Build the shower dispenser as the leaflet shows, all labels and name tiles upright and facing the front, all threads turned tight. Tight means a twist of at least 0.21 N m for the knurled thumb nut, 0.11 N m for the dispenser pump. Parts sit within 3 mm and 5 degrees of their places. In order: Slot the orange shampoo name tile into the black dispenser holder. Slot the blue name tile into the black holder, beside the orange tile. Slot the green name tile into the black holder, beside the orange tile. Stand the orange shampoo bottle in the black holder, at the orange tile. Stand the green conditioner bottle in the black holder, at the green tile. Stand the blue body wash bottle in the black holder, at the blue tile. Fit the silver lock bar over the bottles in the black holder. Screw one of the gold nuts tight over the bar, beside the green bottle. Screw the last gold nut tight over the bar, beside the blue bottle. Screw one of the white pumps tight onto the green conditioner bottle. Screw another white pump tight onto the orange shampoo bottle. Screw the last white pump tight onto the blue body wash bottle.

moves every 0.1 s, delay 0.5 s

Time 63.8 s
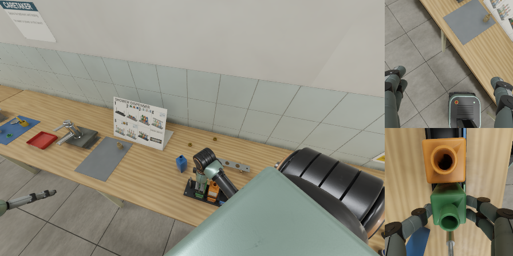C547 R512685325500600499470499405045t500469645i512531646m488531647e560633263 L374619280480591537582495556126t500575645i512426647m488426647e402619202 E465547

Rt500499500i500499500m500499500
Rt500499500i500502500m500502500
R501497499t500498500i500503500m500503500
R501485500t500497500i500504500m500504500
R500472501t500493500i500507500m500507500
R493469509500504500500
R485471519500509500500
R478480528500514500500
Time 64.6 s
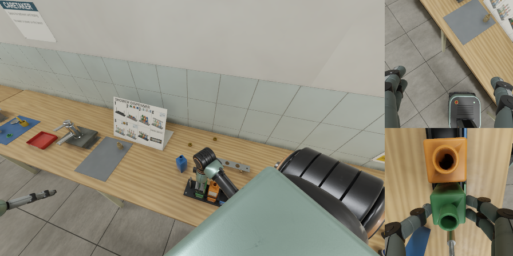C547 R512684326500600499470499405050t500466646i512533646m488533647e560633263 L374619280480591537582495556126t500575645i512426647m488426647e402619202 E465547

R473488535500517500500
R471494537500517500500
R471498537501517500500
R471502536501518500500
R472505535501517500500
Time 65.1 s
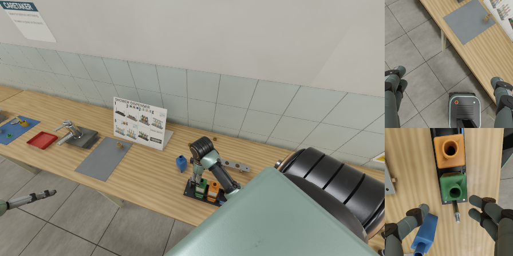C547 R506671334499600499458499409062t500460645i512539646m488539647e553634274 L374619280480591537582495556126t500575645i512426647m488426647e402619202 E465547

R476506531501515500500
R481506526501512500500
R489504514501507500500
hold
hold
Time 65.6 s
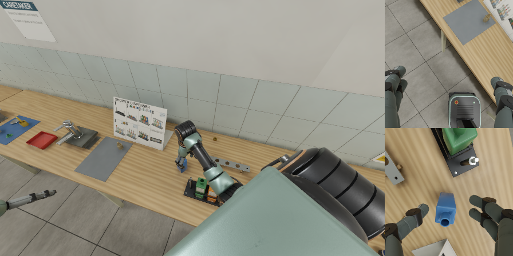C547 R490671354500600499431499428062t500460645i512539646m488539647e535631291 L374619280480591537582495556126t500575645i512426647m488426647e402619201 E465547

hold
hold
R501499500
R501505501
R501514500
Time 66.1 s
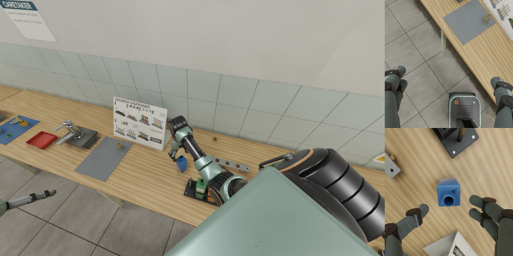C547 R484673361500600500423500436062t500460645i512539646m488539647e530628296 L374619280480591537582495556126t500575645i512426647m488426647e402619201 E465547

R501521499
R501522499
R501522500
R501521500
R501516500
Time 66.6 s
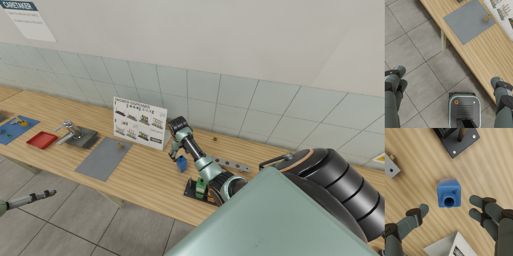C547 R485676361500600500423500436062t500460645i512539646m488539647e530628296 L374619280480591537582495556126t500575645i512426647m488426647e402619201 E465547

R501507499
hold
hold
hold
hold
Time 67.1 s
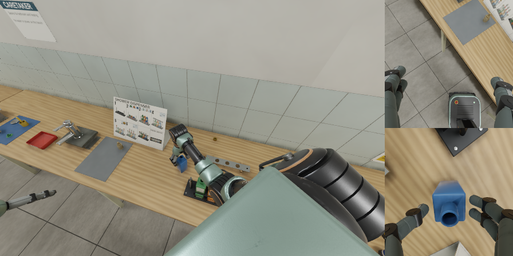C547 R485687361500600500423500436062t500460645i512539646m488539647e530629296 L374619280480591537582495556126t500575645i512426647m488426647e402619201 E465547

Rt500504500i500496500m500496500
Rt500505500i500495500m500495500
Rt500505500m500495500
Rt500505500i500495500m500495500
Rt500505500i500495500m500495500
Rt500505500i500495500m500495500
Rt500505500i500495500m500495500
Rt500503500i500498500m500498500
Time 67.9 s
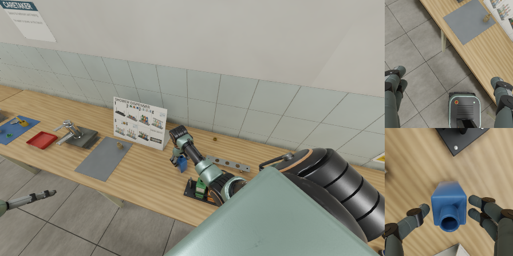C547 R485688361500600500423500436054t500464646i512536646m488536647e530629295 L374619280480591537582495556126t500575645i512426647m488426647e402619201 E465547

R501498500t500509498i500494499m500493499
R502495501500501501500t500516495i500489497m500489497
R510485504500508501500t500517495i500487497m500487497
R520476507500518500500t500517495i500486497m500486496
R532472511500528500500
R542473514500536500500
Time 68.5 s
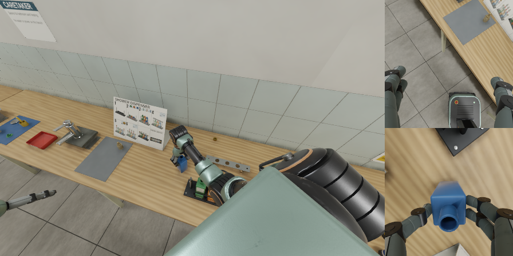C547 R485688361500600500423500436047t500468646i512532647m488532647e530629295 L374619280480591537582495556126t500575645i512426647m488426647e402619201 E465547

R547477508499541500500m500486497
R549481498499544501500
R549488485500544500500
R547494474500543500500
R544497468500540500500
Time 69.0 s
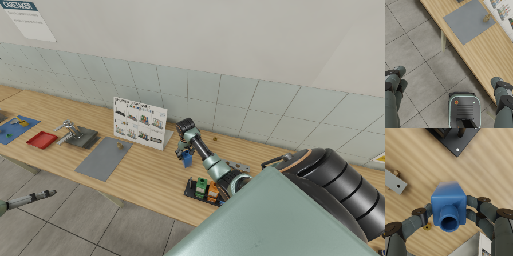C547 R498676366500600501404500471045t500469645i512531646m488531646e542628300 L374619280480591537582495556126t500575645i512426647m488426647e402619201 E465547

R544499467500540500500
R544500467499540500500
R542500468499539500500
R535499468500536500500
R528499467500535501500
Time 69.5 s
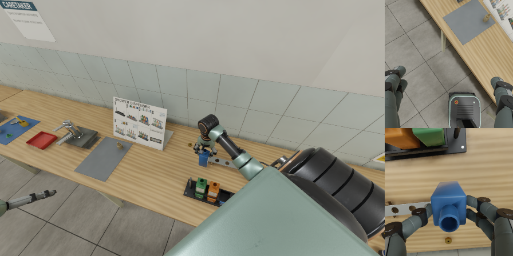C547 R522671357500600501412499548045t500469645i512531646m488531646e574625297 L374619280480591537583495556126t500575645i512426647m488426647e402619201 E465547

R521499464499535501500
R511499457499537500500
R503499452499538500500
R498498455500534500500
R497498462500528500500
